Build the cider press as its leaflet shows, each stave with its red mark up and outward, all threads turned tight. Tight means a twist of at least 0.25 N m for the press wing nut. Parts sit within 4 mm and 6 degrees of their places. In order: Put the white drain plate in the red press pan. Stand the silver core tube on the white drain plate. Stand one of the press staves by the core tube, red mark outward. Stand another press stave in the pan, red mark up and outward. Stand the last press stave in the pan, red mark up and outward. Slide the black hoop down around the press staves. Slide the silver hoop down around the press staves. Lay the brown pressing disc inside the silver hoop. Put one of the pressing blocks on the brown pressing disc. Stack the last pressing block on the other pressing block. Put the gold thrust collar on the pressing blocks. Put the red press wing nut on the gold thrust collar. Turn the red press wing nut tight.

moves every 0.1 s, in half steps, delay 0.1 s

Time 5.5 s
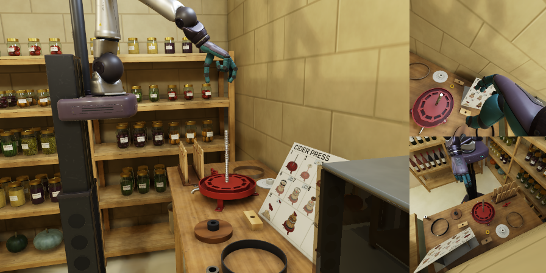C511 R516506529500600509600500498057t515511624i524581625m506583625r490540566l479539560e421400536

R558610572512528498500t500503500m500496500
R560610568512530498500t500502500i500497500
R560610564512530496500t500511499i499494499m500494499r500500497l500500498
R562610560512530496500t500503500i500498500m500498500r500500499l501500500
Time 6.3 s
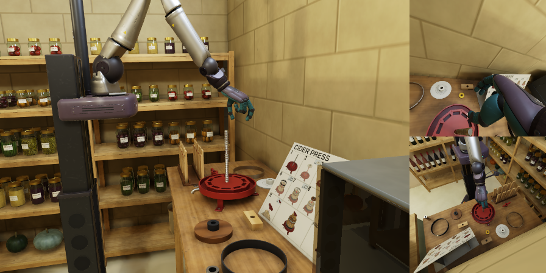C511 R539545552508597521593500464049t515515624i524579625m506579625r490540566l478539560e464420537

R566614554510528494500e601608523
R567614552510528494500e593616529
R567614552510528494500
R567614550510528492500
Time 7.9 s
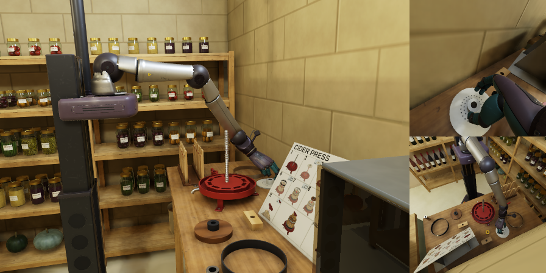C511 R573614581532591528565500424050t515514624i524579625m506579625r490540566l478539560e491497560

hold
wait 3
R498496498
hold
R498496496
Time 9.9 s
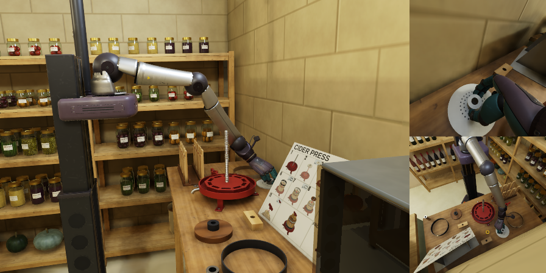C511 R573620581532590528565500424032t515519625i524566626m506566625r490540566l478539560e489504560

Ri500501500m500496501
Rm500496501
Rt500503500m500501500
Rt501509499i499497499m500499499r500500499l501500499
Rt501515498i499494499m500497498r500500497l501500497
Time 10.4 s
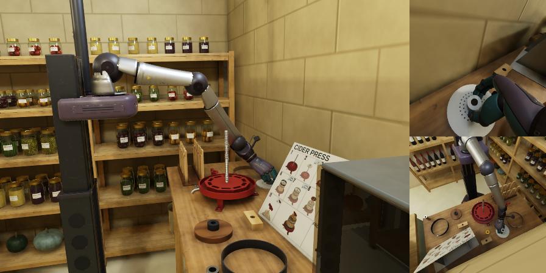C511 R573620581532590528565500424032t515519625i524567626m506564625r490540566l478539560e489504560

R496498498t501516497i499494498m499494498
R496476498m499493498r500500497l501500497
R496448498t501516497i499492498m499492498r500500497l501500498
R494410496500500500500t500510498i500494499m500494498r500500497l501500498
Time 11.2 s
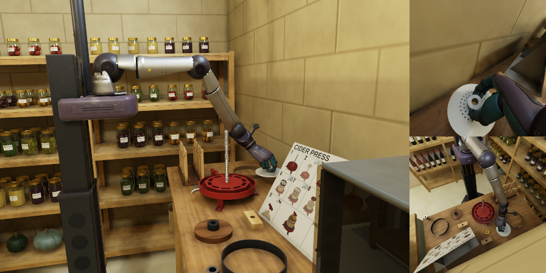C511 R571595580532590528565500424029t515521625i524565625m506564625r490540559l479540554e492477558

R461362473t501516497l500501498
R451366467
R443370462500502500500r500501499l500501499
R433376456
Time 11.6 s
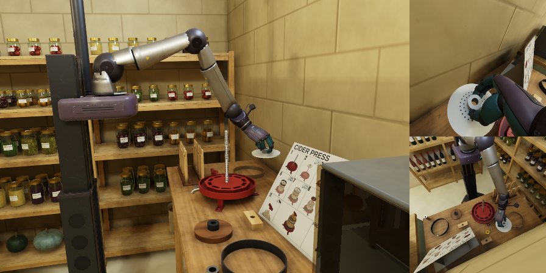C511 R565575576532590528565500424028t515521625i524565625m507564625r490541557l479541552e486453553

R423384452500504502500
R416394446500504502500r499501499
R408402439500506502500
R402414435500506500500
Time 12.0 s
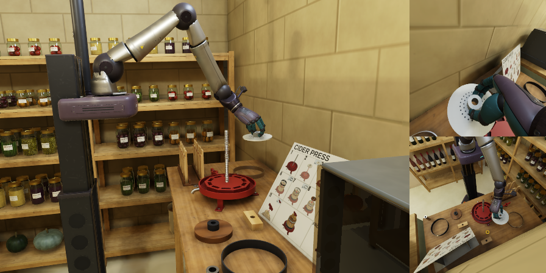C511 R552555568533591527563500423028t515521625i524565625m507564625r490542556l478541551e475432547

R396424431500508500500
R390438429500510500500
R386452427500510502500e425434466
R392476431500510502500e443454468
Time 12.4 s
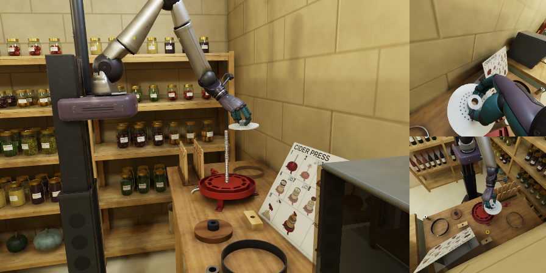C511 R534542556535590525559500419028t515521625i524565625m507564625r490542556l478541551e461418541

R406500439500510502500e467476473
R437520460
R469528479500504500500
hold
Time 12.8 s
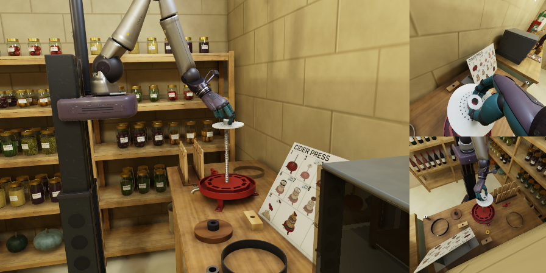C511 R520542547535591523555500417028t515521625i524565625m507564625r490542556l478541551e458416538

R496510498
hold
hold
hold
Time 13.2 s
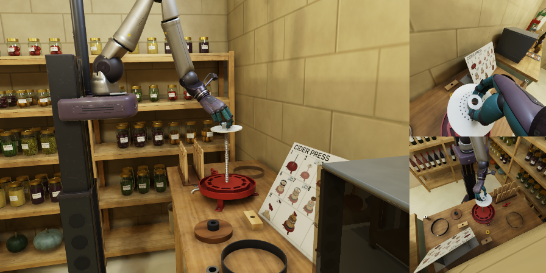C511 R519545546535591523555500416028t515521625i524565625m507564625r490542556l478541551e460417537

R500500496498500504500
R502504494496500508500
R502508496t502516497r500501500
R500518498496500504500
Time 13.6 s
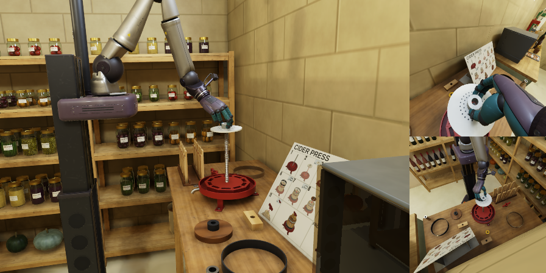C511 R519545546533592522555500416028t515521625i524565625m507564625r490542556l478541551e460417538

R498540498
R498564498
R498586498
R498598500
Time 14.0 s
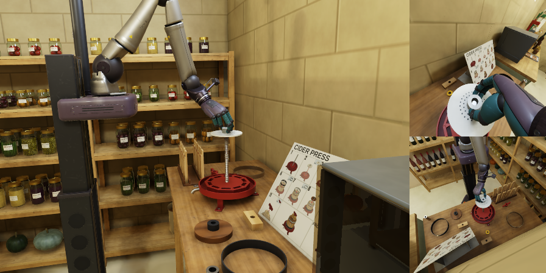C511 R520553546532593520555500416028t516521625i524565625m507564625r490543556l478541551e469425538

R498602500
R496604498
R496604498
R498604498
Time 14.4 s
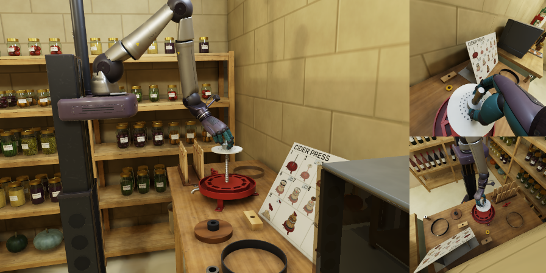C511 R520574546532593521555500416028t516521625i524565625m507564625r490543556l478541551e482442538

R498604498e552608493
R498602498e544608495
R496598498
R498588498
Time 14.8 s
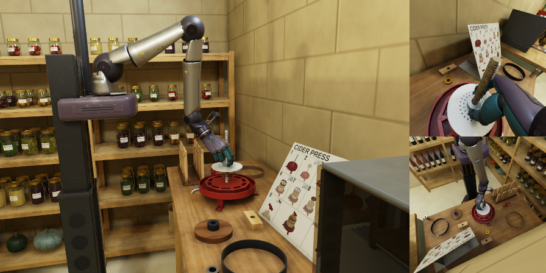C511 R520592546532593520555500416028t516521625i524565625m507564625r490543556l478541551e490460538

R498568500t500514497i499495499
R498546500t500512497i499496499m499494497
R498522498
R496508498t500514497i499495499m500493497
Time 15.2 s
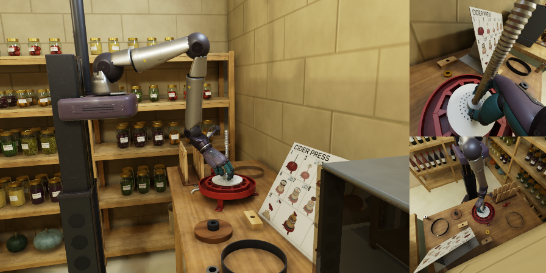C511 R520601546532593521555500416029t516521624i524565625m506564625r490543556l478541551e492470539

Rt500515497
Rt500516497i499494499m500492498
hold
Rt500512498i499496499m500494498
Rt500504499i500499499m500498499
R496498496t500499500i500501500m500501500
R488482488t500497500i500503500m500503500
R479464473t500499500i500501500m500501500
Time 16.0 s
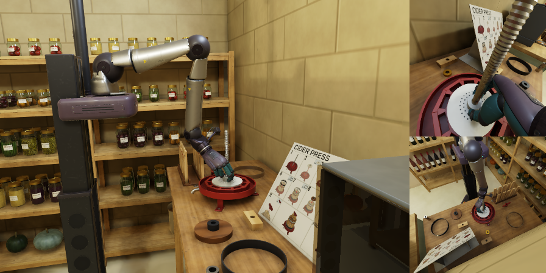C511 R519602545532593520555500416031t516519624i524566625m507565625r490543556l478541551e492470538

R458458443t500498500i500502500m500502500
R438466412502502498500t500495500i500509500m500510500r500499502l500499501
R427480386502504500500t499498500r500500504l500499504
R430486374502504500500t499500500r500499504l500499503
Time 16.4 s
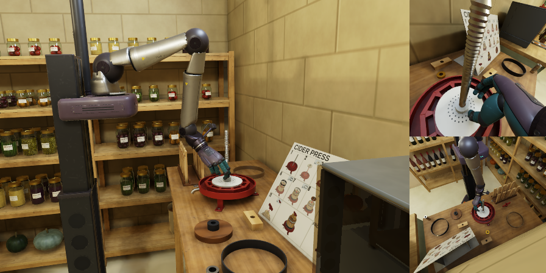C511 R510595532532592521554500416044t516515625i524574625m507573625r490542558l478541553e490464529

R440490370500504500500r500497504l501499505
R448490366500506498500r500498504l501499504
R458492363500506498500t500501500r500499505l501499504
R466494359500508498500l500500502
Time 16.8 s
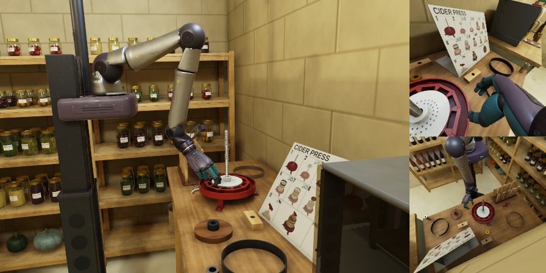C511 R502594512533592520552500414045t515516624i524576625m507576625r490540563l479539558e486463512

R476496357500508500500
R482496357500510500500l500500501
R488496358500510500500
R494496358500510498500
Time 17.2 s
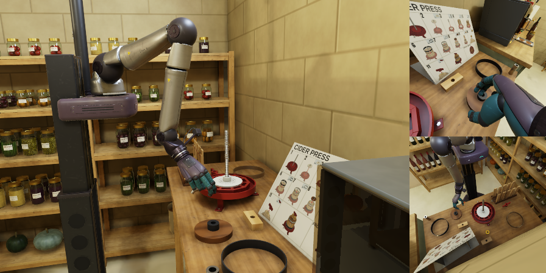C511 R498593484535592518547500412044t515517624i524576625m507576625r490540566l478539560e478461496

R500496356500510498500
R504498356500512498500
R506498356500512500500
R506498358500514500500
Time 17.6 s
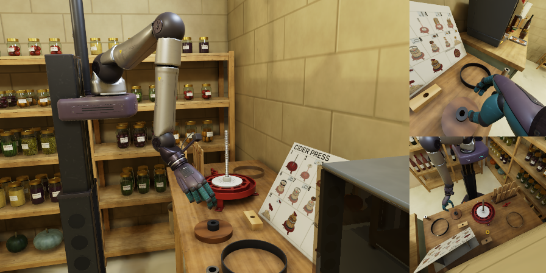C511 R498593462537592517542500409044t515517624i524576625m507576625r490540566l478539560e469460485

R508498358500514498500
R508500358500514498500
R506502358500516498500
R504502358500516498500
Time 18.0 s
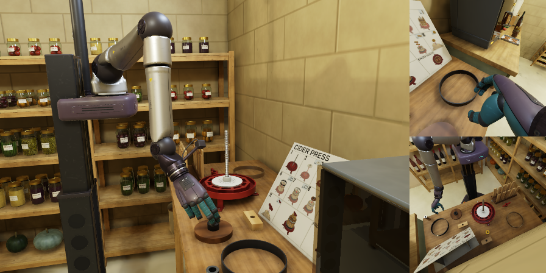C511 R500594433538591514533500406044t515517624i524576625m507576625r490540566l478539560e460463475

R500504360500518498500
R498506362500518498500
R492512372498518498500
R489520388498516498500
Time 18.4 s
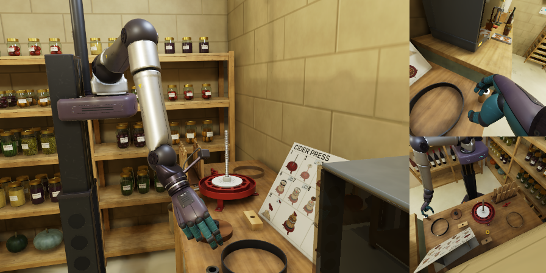C511 R501595412540591511524501403044t515517624i524576625m507576625r490540566l478539560e450472465

R490526428
R495528466
R498520492
hold
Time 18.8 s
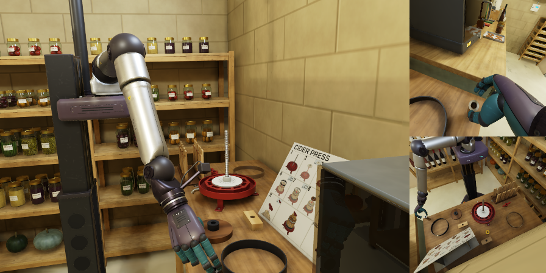C511 R500600399542591508519500402044t515517624i524576625m507576625r490540566l478539560e445480462

hold
hold
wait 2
R498500506
hold
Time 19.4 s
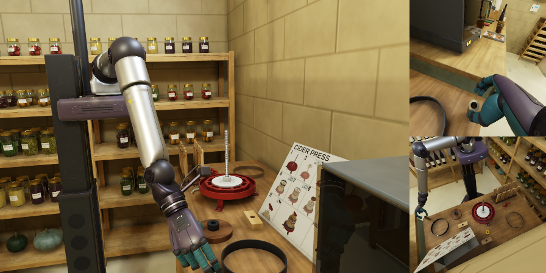C511 R500600399542591508519500402044t515517624i524576625m507576625r490540566l478539560e445480462

R500498506
hold
hold
hold
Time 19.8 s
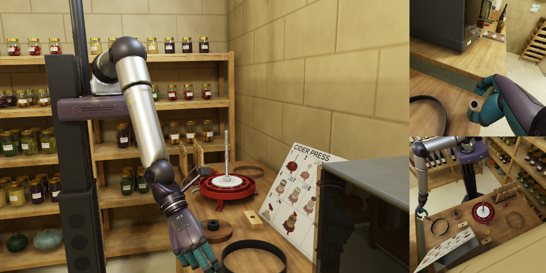C511 R500600400542591508519500402044t515517624i524576625m507576625r490540566l478539560e446480462

R496518502t500505500i500495500m500496500
R496538502
R496546504t500505500i500495500m500496500
R498540504t500505500i500495500m500496500
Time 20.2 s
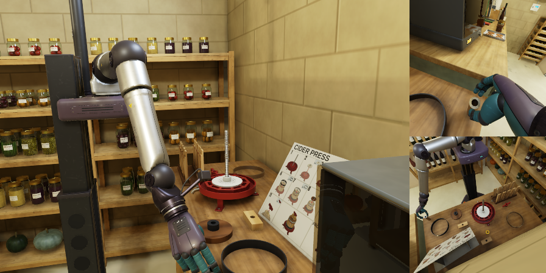C511 R499605400542591508519500402035t515522625i524572625m507572625r490540566l478539560e446485462

R498522502t500504500i500495500m500496500
R498510502t500504500i500495500m500496500
Rt500505500i500495500m500496500
Rt500505500i500495500m500496500
